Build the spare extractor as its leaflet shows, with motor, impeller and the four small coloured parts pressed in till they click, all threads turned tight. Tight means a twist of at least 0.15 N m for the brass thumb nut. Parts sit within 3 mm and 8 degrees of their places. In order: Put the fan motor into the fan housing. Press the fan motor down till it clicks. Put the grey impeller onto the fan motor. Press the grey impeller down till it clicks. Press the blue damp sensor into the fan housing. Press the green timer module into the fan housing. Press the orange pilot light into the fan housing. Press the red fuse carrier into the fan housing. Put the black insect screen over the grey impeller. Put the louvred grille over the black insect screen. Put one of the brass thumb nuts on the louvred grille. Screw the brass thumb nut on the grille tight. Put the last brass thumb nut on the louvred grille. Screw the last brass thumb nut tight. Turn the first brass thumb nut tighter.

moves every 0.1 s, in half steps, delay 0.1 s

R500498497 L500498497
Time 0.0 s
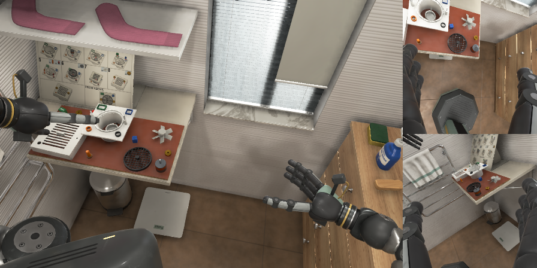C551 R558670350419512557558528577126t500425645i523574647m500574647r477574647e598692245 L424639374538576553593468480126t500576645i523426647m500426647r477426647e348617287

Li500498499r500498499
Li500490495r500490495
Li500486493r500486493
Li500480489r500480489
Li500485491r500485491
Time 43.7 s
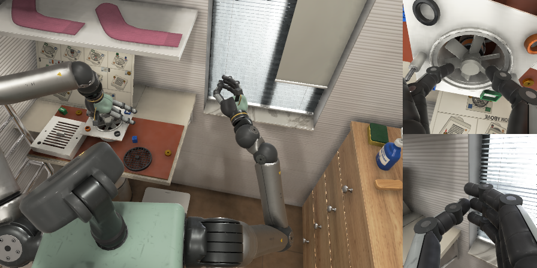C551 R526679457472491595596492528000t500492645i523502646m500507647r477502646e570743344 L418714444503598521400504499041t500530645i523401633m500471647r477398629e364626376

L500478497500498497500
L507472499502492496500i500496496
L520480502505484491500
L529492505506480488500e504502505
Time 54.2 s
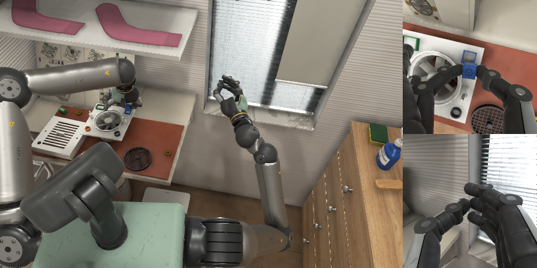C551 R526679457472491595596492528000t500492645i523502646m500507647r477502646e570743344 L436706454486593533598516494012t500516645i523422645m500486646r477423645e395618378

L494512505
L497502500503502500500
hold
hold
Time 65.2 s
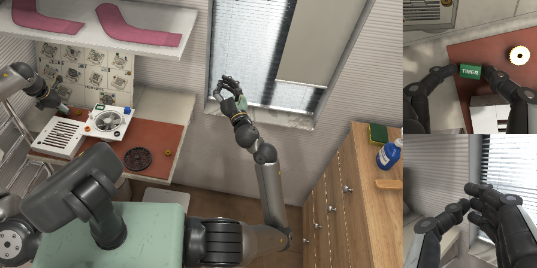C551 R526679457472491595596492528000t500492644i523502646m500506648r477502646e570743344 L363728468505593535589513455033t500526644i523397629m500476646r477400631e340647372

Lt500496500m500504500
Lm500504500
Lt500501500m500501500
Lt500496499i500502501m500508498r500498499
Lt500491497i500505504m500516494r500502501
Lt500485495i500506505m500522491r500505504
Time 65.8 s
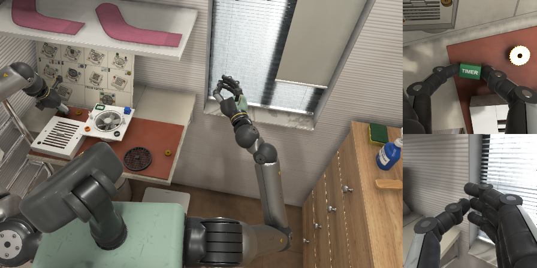C551 R526679457472491595596492528000t500492644i523502646m500506648r477502646e570743344 L363728468505593535589513455026t500523644i523398630m500480647r477400631e340647372

L500496497i500506505m500520492r500506505
L502478496500498500500t500485495i500506505r500506505
L507460492500496500500i500507505m500520492r500506505
L513452482500494500500i500507504r500507505
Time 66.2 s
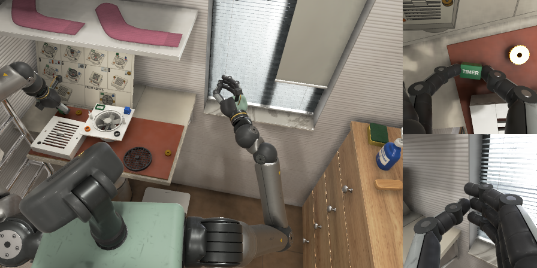C551 R526679457472491595596492528000t500492644i523502646m500506648r477502646e570743344 L363727468504593535589512456023t500522644i523405635m500482646r477405635e340646371

L519452472500492500500i500507504r500506504
L525458470500492500500i500507504r500503502
L531468472500492500500i500507504r500502501
L542474476500490500500i500507504r500502501
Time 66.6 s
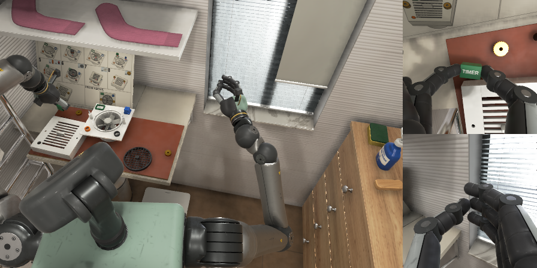C551 R526679457472491595596492528000t500492644i523502646m500506648r477502646e570743344 L367717464503593536591513461023t500522644i523413640m500482646r477412640e339642368

L555476479498488501500i500507504
L569478483498486501500r500503502
L583478485500484500500e544472523
L590480487499482498500e553470527
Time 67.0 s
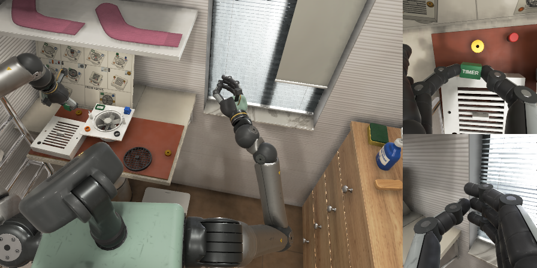C551 R526679457472491595596492528000t500492644i523502646m500506648r477502646e570743344 L379712459499593536594513469023t500522644i523421645m500482646r477414641e343638369

L594478489499482498500
L583482495500484500500
L568484502500488500500r500499499
L553484511502492499500
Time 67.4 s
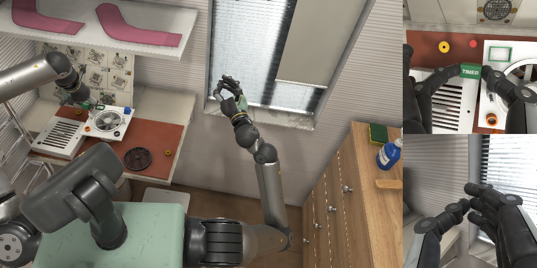C551 R526679457472491595596492528000t500492644i523502646m500506648r477502646e571743344 L398708457494594535598513482023t500522644i523422645m500482646r477415643e355632375

L539488517502494499500
L524502514r500502501
L512512508500498500500
L503508503
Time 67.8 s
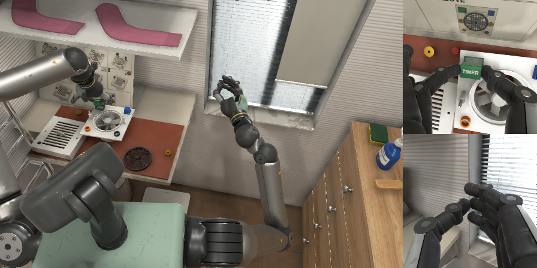C551 R526679457472491595596492528000t500492644i523502646m500506648r477502646e571743344 L407707460493594535598512487023t500522644i523422645m500482646r477415642e364630380

Lr500502501
hold
hold
Lr500502501
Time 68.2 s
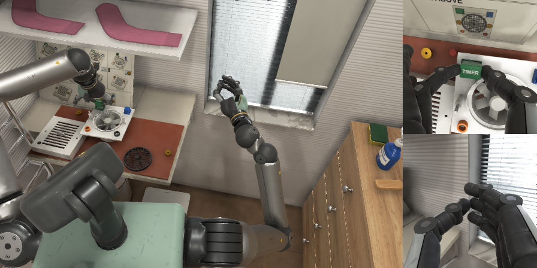C551 R526679457472491595596492528000t500492644i523502646m500506648r477502646e571743344 L408708461493594535598512487023t500522644i523422645m500482646r477418643e364631380

hold
L497500497
L496500498
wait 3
L499500498499500498500
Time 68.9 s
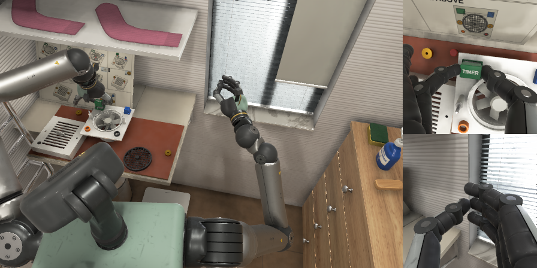C551 R526679457472491595596492528000t500492644i523502646m500506648r477502646e571743344 L407708461493594535598512487023t500522644i523422645m500482646r477419644e364631380

Rm500497498 L499502498495502497500
L498504501493502498500
L498504501
L499502498499500498500
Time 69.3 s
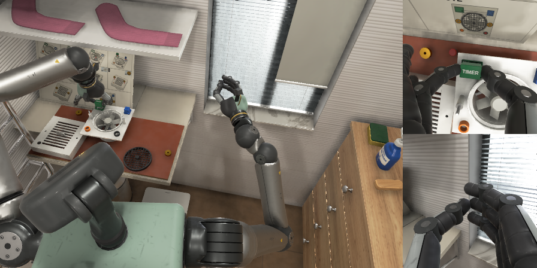C551 R526679457472491595596492528000t500492644i523502646m500507647r477502646e571743344 L407709461494595531598511486023t500522644i523422645m500482646r477419644e365632381

L499500496
hold
hold
hold
L499502498t500478491i500499499m500530486
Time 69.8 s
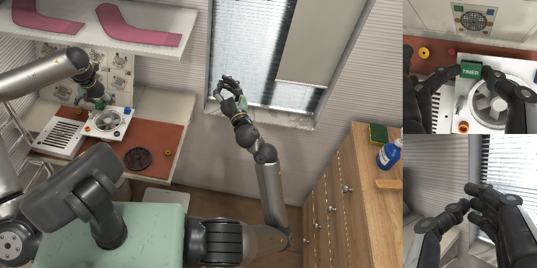C551 R526679457472491595596492528000t500492644i523502646m500507647r477502646e571743344 L407709461495595531599510486023t500522644i523422645m500482646r477419644e364632381

L499506498t500472487m500537479
L499508498m500538478
L499506498t500472486i500501500m500539478
L499508498r500501500
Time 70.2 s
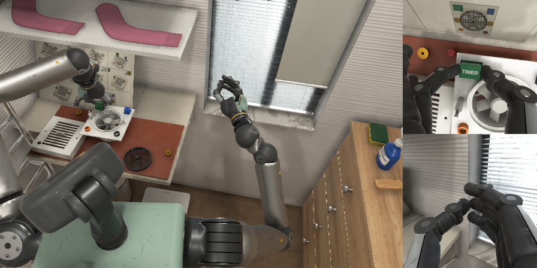C551 R526679457472491595596492528000t500492644i523502646m500507647r477502646e571743344 L407710461495595531599510486021t500521644i523421645m500482646r477419644e364633382

L499510498t500473487
L500512497
L500514497r500502501
L501516494
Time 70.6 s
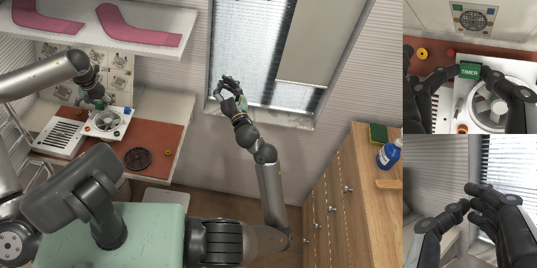C551 R526679457472491595596492528000t500492644i523502646m500507647r477502646e571743344 L407711461495595532599510486021t500520644i523423645m500482646r477420644e364633382

L501518494
L501520494
L501522494
hold
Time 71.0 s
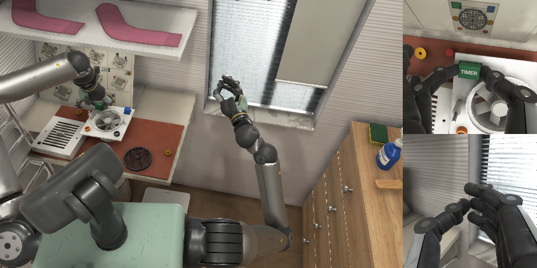C551 R526679457472491595596492528000t500492644i523502646m500507647r477502646e570743344 L407713461495595532599510486021t500520643i523423645m500481646r477422645e364634382

hold
Rm500496499 L500508497
L499500498
L497496500
L496492501
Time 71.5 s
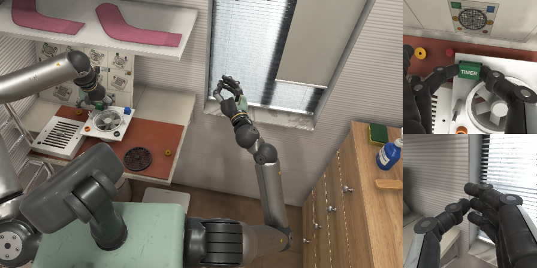C551 R526679457472491595596492528000t500492644i523502646m500507647r477502646e570743344 L407712461495595532599510486021t500520643i523423645m500481646r477422645e364633382

L497492500
hold
hold
hold
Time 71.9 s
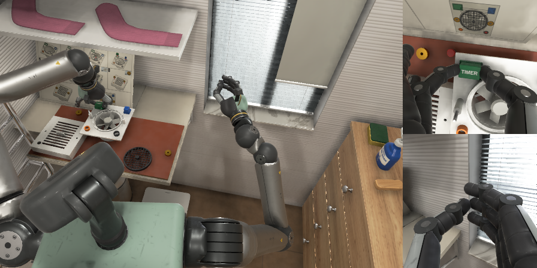C551 R526679457472491595596492528000t500492644i523502646m500507647r477502646e571743344 L407712461495595531598510486021t500520643i523423645m500481646r477422645e364633382

Lt500480492m500532485
Lt500493498m500512497
L499496498t500501500m500500501
Lm500499500
Lt500500499
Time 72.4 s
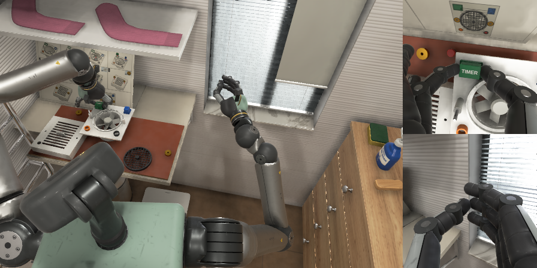C551 R526679457472491595596492528000t500492644i523502646m500507647r477502646e571743344 L407711461495595531598510486025t500522644i523423645m500480647r477422645e364633382

Lt500500499m500500499
Lt500502500i500498499m500498499r500498499
Lt500506500i500491495m500494499r500491495
Lt500507501i500486493m500493500r500486492
Lt500505501i500482489m500495500r500484491
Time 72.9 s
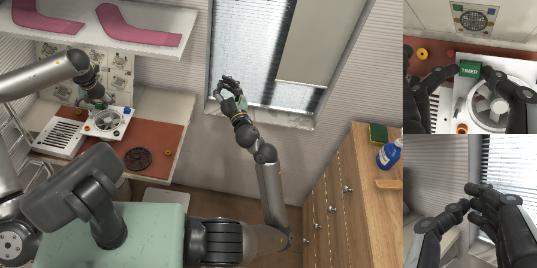C551 R526679457472491595596492528000t500492644i523502646m500507647r477502646e571743344 L407711461495595531599510486030t500524644i523421644m500477646r477420644e364633382

Li500485491r500485490
Li500489492r500489491
Li500493494r500493494
L500498497r500495496
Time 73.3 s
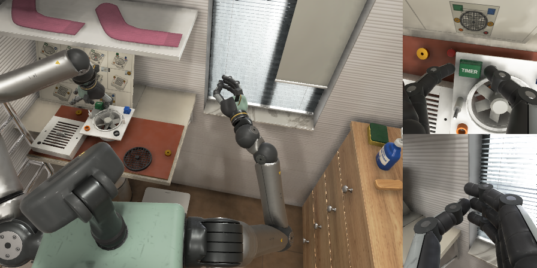C551 R526679457472491595596492528000t500492644i523502646m500507647r477502646e571743344 L407711461495595531599510486039t500529645i523401633m500472646r477402633e364633382

L501496494
L502482483i500498499
L503468469499496498500e500478484
L512458454496486498500e511462476
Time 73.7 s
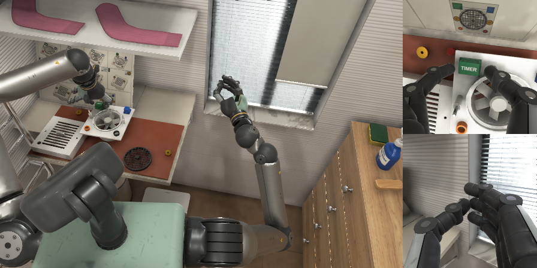C551 R526679457472491595596492528000t500492644i523502646m500507647r477502646e571743344 L407710460495595531599510486039t500529645i523398629m500472646r477397629e363632381

L523458446495480497500e521458475
L527464450495478497500e524462478
L522474457493478495500e522470482
L513484459493480495500e514478486
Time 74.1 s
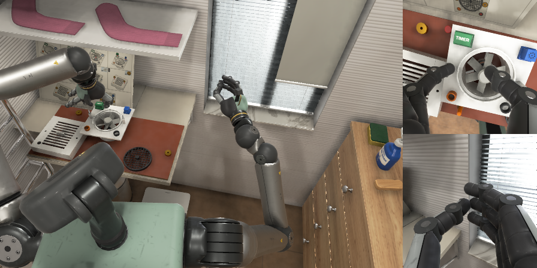C551 R526679457472491595596492528000t500492644i523502646m500507647r477502646e570743344 L411702450493596528600507499039t500529645i523397629m500472646r477397629e366624375

L503492456495480497500e506482482
L495498453495478497500e499482480
L489502448495476497500e491490482
L480508444493472498500e479500486
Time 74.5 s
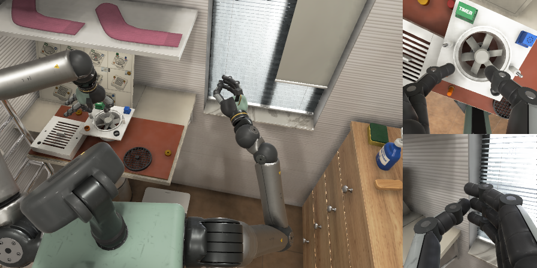C551 R526679457472491595596492528000t500492644i523502646m500507647r477502646e570743344 L413700440492597522599505515039t500529645i523397629m500472646r477397629e367619370

L474512442492470496500e479496481
L470516444492470496500e483490475
L473520447493470498500e481498482
L478526451494472499500
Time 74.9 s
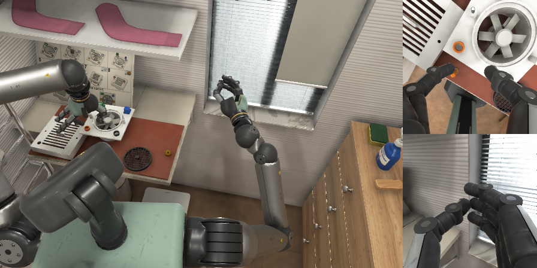C551 R526679457472491595596492528000t500492644i523502646m500507647r477502646e570743344 L407702428490598515593504536039t500529645i523397629m500472646r477397629e362617365

L482530455494476499500
L488536456494476499500
L493540459496478501500
L498540466496482501500
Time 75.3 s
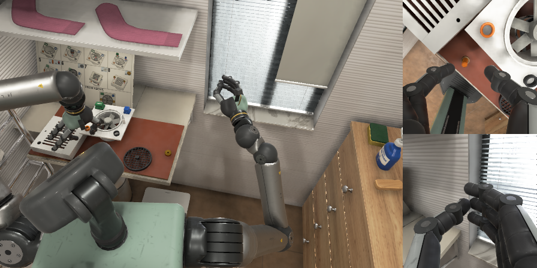C551 R526679457472491595596492528000t500492644i523502646m500507647r477502646e570743344 L403709418488599509584505553039t500529645i523397629m500472646r477397629e357620364

L501536476497488500500
L502520486
L499506493500498500500
hold
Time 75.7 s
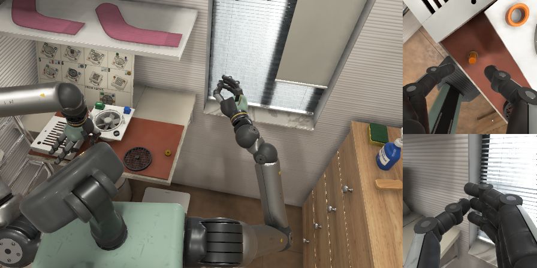C551 R526679457472491595596492528000t500492644i523502646m500507647r477502646e570743344 L403717413487599506579507561039t500529645i523397629m500472646r477397629e355623366

hold
L500518503t500499500m500501500
L499538508499500498500t500495500m500504500
L499544506e508516522
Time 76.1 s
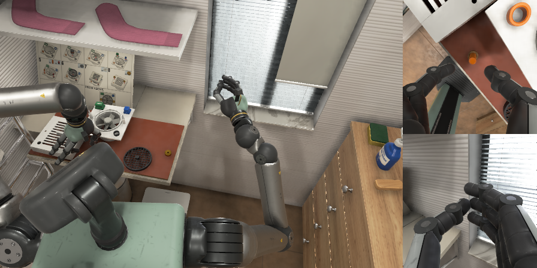C551 R526679457472491595596492528000t500492644i523502646m500507647r477502646e570743344 L403718413487599506578507562039t500529645i523397629m500472646r477397629e355624367

L498538501500500500500m500504500
L500522497t500495500m500504500
Lm500504500
Lm500504500
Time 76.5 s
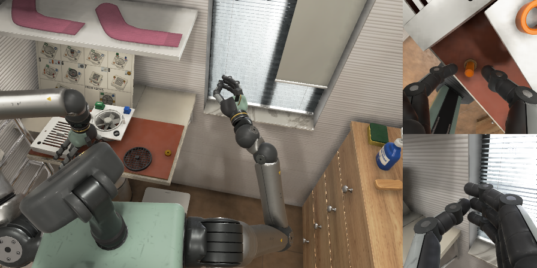C551 R526679457472491595596492528000t500492644i523502646m500507647r477502646e570743344 L403726414487599505578507562030t500524645i523397629m500477646r477397629e356626371

Lt500495499i500501501m500507499r500501501
Lt500499500i500500499m500500501r500500499
Lt500496501i500500499m500502501
Lt500496501i500499499m500503501r500499499
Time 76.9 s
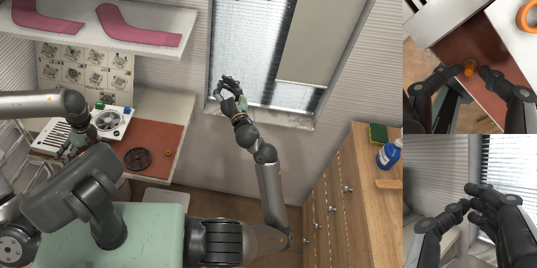C551 R526679457472491595596492528000t500492644i523502646m500507647r477502646e570743344 L403726414487599505578507562020t500520644i523398630m500482646r477398630e356626371

Lm500505500
Lt500495500m500506500r500497497
Lt500494500m500506500
Lt500494500m500505500
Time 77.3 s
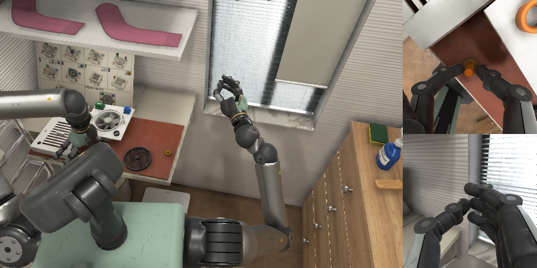C551 R526679457472491595596492528000t500492644i523502646m500507647r477502646e570743344 L403726414487599505578507562013t500516645i523397628m500485647r477399631e356626371

Lt500497500m500503500
Lt500495497i500502502m500509496r500498498
Lt500491495i500506505m500516492r500501500
L499496498t500488494m500521490r500504503
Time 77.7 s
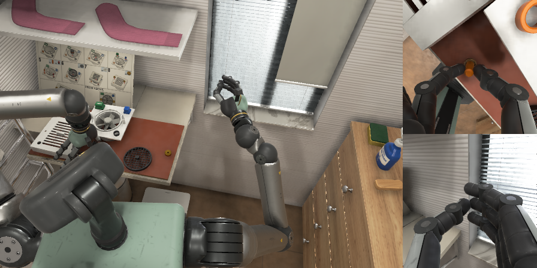C551 R526679457472491595596492528000t500492644i523502646m500507647r477502646e570743344 L403726414487599505578507562009t500513646i523397629m500487647r477401633e356626371

L499476498i500506505m500519491r500505504
L499456498t500488495i500506505m500519491r500504503
L498448504500502500500i500506505r500503502
L499448511i500507505
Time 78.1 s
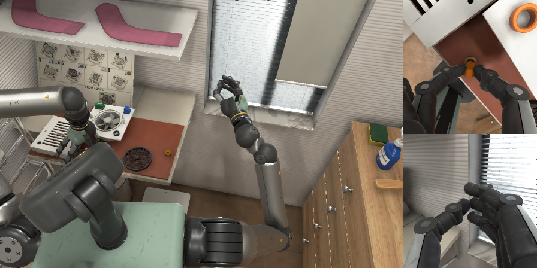C551 R526679457472491595596492528000t500492644i523502646m500507647r477502646e570743344 L403721414487599505578507562006t500513645i523404635m500489646r477408638e356625369

L498450520500502500500
L497454528500502500500
L496460537500502500500i500504502r500498499
L495466545500504500500i500505503
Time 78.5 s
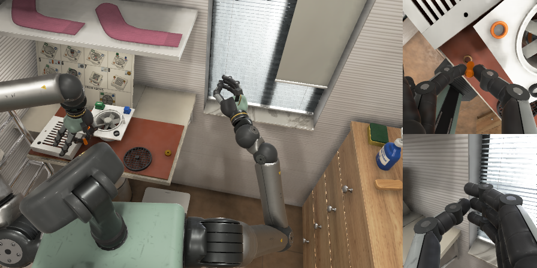C551 R526679457472491595596492528000t500492644i523502646m500507647r477502646e570743344 L403711419487599505579507560006t500513645i523411640m500489646r477413641e358621366

L496470552e537488514
L495476551500502500500i500505503e538490515
L496490537
L496506521
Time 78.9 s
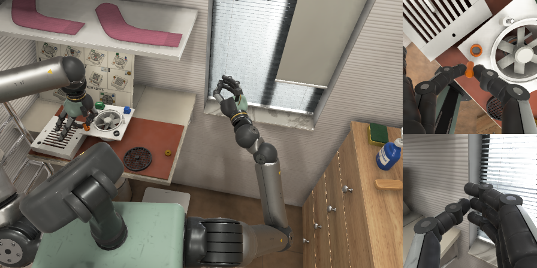C551 R526679457472491595596492528000t500492644i523502646m500507647r477502646e570743344 L402704431488599505581507559006t500513645i523416643m500489646r477411640e366619369

hold
L497502500
hold
hold
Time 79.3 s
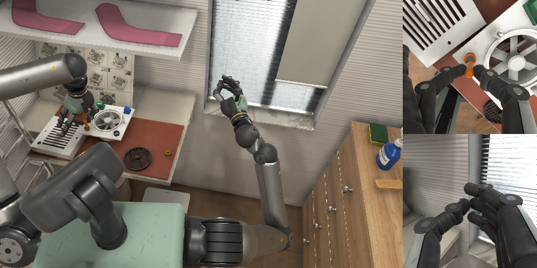C551 R526679457472491595596492528000t500492644i523502646m500507647r477502646e570743344 L402705433487599505581507558006t500513645i523418644m500489646r477411640e366619370

hold
L497502500
L493504501
L493506501
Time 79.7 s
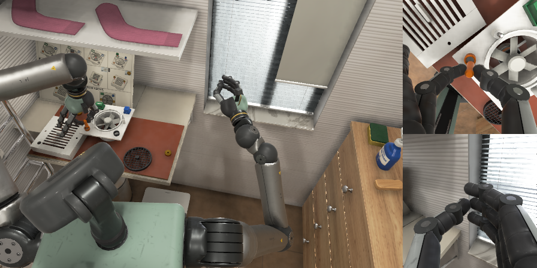C551 R526679457472491595596492528000t500492644i523502646m500507647r477502646e571743344 L402706433487599506581507558006t500513645i523418644m500489646r477411640e366619370

L494506499
L497508500
L499510498
L500510497
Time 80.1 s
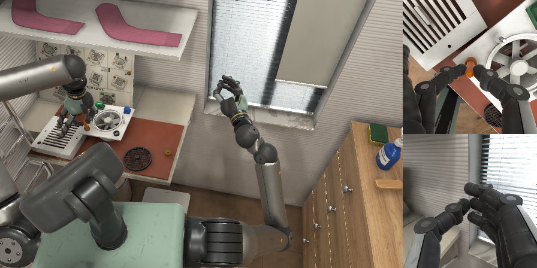C551 R526679457472491595596492528000t500492644i523502646m500507647r477502646e571743344 L401708434487599505581507559006t500513645i523418644m500489646r477411640e365620371

L500508497
L499504498
hold
hold
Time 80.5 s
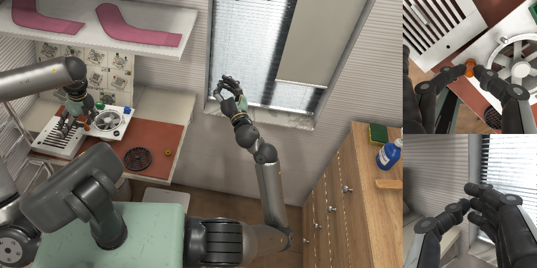C551 R526679457472491595596492528000t500492644i523502646m500507647r477502646e571743344 L401709434487599506581507558006t500513645i523418644m500489646r477411640e365621372

hold
L499502498t500482491i500500499m500528485
Rt500501499 L499504498t500479489m500532481
L500506497i500501500
Rm500497499 L500508497t500479489i500504501m500532480
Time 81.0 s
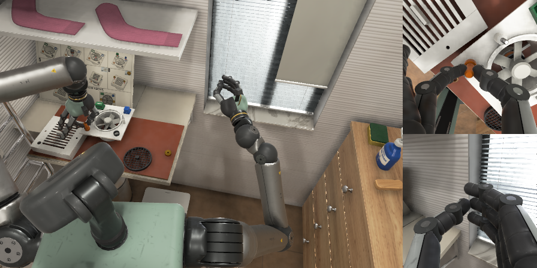C551 R526679457472491595596492528000t500492644i523502646m500506647r477502646e571743344 L401710434487599506581507559005t500512644i523419643m500489646r477411640e365621372

Rt500502499 L502510499i500504502
L500512500
L500514500
L500516500
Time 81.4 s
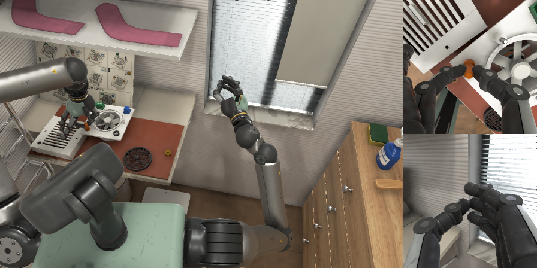C551 R526679457472491595596492528000t500492644i523502646m500506647r477502646e570743344 L401710434487599506581507559005t500511644i523422645m500489645r477411640e365622372

hold
hold
L499508498
L497502497
L497498497
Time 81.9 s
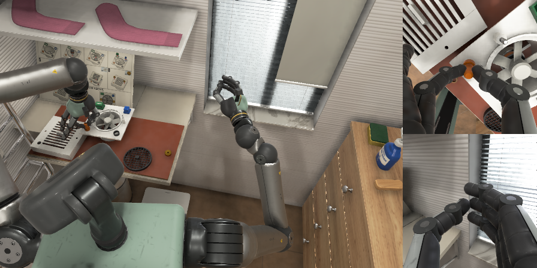C551 R526679457472491595596492528000t500492644i523502646m500506647r477502646e570743344 L401711434487599506581507559005t500511643i523422645m500488645r477411640e365622373

Rt500503499m500496498 L496496495
hold
hold
hold
